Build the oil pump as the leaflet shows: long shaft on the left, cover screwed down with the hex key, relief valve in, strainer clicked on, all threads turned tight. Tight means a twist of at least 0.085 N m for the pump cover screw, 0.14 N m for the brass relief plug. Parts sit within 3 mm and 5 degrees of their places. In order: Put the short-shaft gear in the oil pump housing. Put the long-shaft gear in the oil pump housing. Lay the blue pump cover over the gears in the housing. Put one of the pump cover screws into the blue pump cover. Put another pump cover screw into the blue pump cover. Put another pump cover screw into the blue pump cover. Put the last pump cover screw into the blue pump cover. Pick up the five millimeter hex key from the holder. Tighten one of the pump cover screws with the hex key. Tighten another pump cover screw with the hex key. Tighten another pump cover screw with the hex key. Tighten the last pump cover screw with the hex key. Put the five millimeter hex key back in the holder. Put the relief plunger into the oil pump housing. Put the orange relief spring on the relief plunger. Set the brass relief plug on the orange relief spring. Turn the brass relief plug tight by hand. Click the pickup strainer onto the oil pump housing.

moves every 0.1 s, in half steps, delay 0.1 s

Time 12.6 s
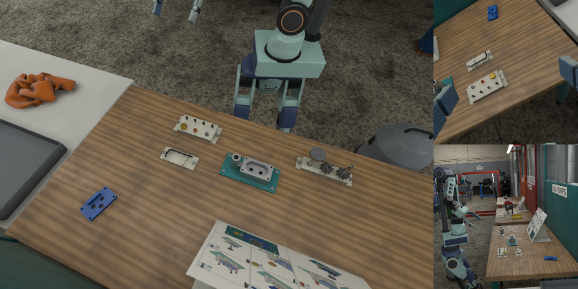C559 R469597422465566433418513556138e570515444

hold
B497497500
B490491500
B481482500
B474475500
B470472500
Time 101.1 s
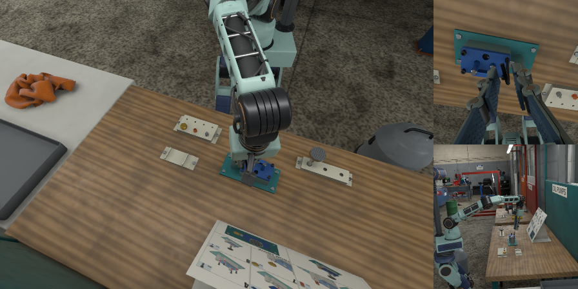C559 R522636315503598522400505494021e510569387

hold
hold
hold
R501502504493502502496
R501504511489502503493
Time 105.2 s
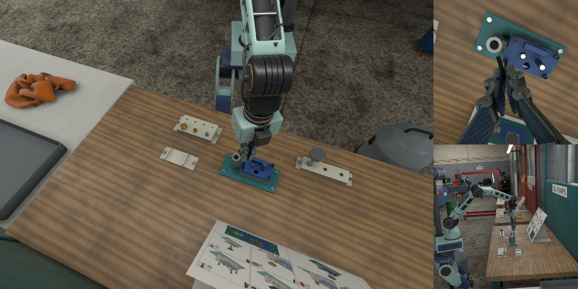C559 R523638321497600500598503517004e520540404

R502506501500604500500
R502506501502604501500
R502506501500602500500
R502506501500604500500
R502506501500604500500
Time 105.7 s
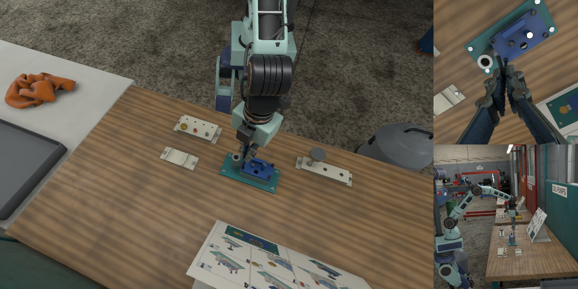C559 R523638321498600499569501428004e528538403

R500506500500606500500e518500495
R500506500500604500500
R500508500500604500500
R500508500500604500500
R500508500500606500500
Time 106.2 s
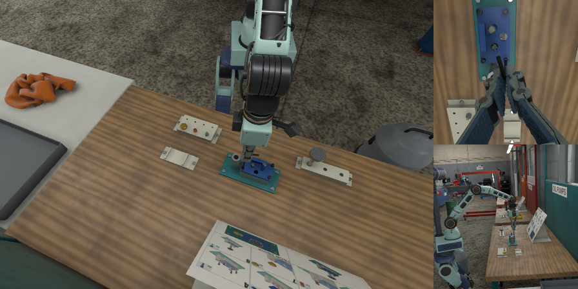C559 R523638321498600499468499405004e535537402

R500508500502606501500
R500508500502604501500
R500508500500606500500
R500508500499604502500e520504496
R500508500501596502500e517504492
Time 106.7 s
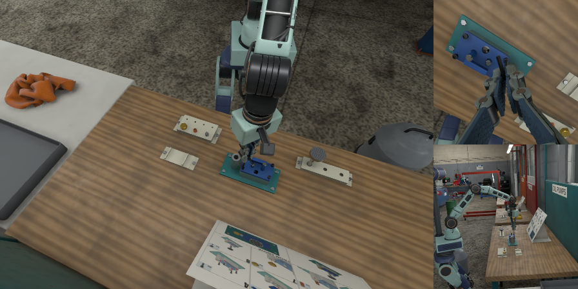C559 R523637321498600499406498467004e541538401

R500508500502560501500e512504493
R500508500500520500500
hold
hold
R500500500502492501500
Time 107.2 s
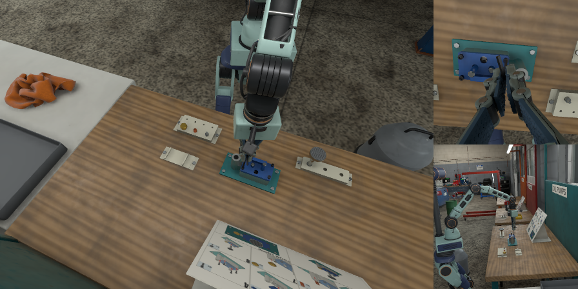C559 R523637321498600499400498503004e543538401

R500492500502478501500
R500490500502442501500
R500494500501406498500
R500500500501390498500
R500500500500392500500
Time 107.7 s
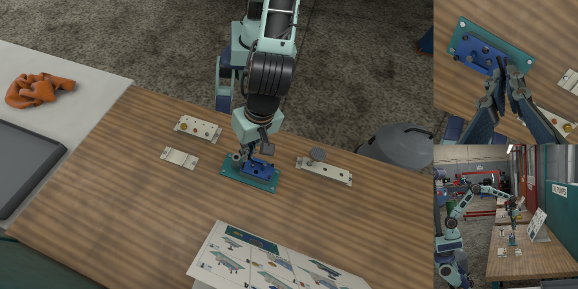C559 R523636320498600500412498453004e541538401

R500498500500390500500
R500498500502390501500
R500500500502390501500
R500502500501388498500e468504503
R500500500501390498500
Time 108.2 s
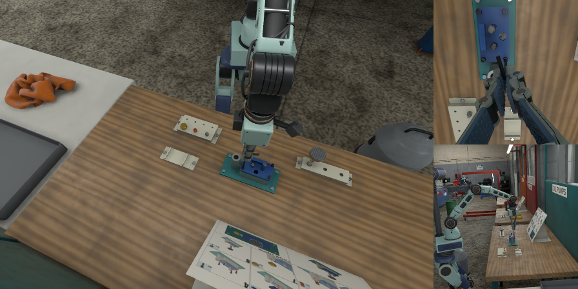C559 R523636320497600500497500400004e535537402

R498498499500390500500
R500500500502390501500
R502500501502390501500
R500500500500390500500
R500500500501390498500e466508502
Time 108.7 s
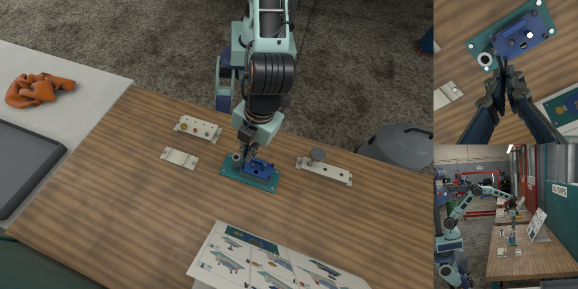C559 R523636320497600500590502456004e527538403

R500500500502388499500
R498500499502388501500
R500500500500388500500
R500500500500390500500
R500500500500390500500
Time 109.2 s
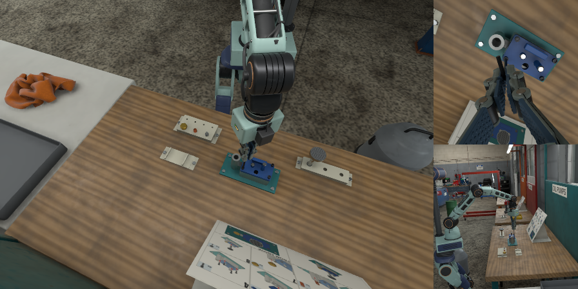C559 R523636320498600500588502547004e520540404

R500500500500390500500e468514501
R500500500502388501500
R500500500502390501500
R500500500501392498500
R500498500501390498500
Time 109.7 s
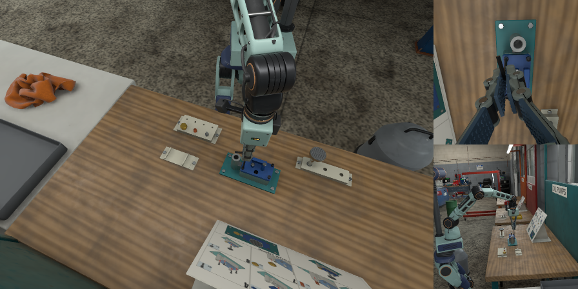C559 R523636320497600500504500600004e513544404

R500498500500388500500
R500500500500388500500e469520499
R500500500500390500500
R498500499500390500500
R500500500500390500500
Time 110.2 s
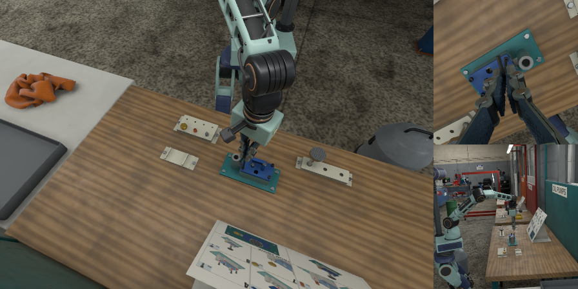C559 R523636320498600500410498544004e504550404

R500500500500398500500
R500504500500436500500
R500506500500478500500
R500510500
R500512500
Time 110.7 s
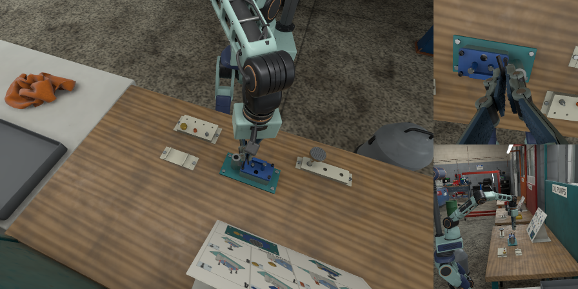C559 R523637320497600500400497496004e501552403

hold
R500504500
hold
hold
R500502500500544500500e504498499
